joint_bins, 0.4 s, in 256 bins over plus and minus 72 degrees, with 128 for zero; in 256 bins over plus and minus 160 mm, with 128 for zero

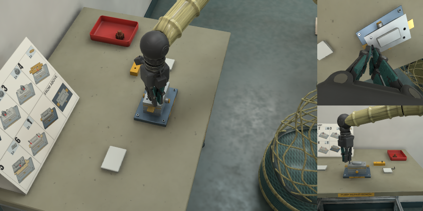R joints 122 -2 49 64 140 74 111, 866 141 120, 0 0 -100, -91 -41 0, 8. Torso joints 504. Camera 931 1039 1132, -6 -65 -76, -100 8 0

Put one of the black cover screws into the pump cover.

127 128 128 129 128 127 128 0 128
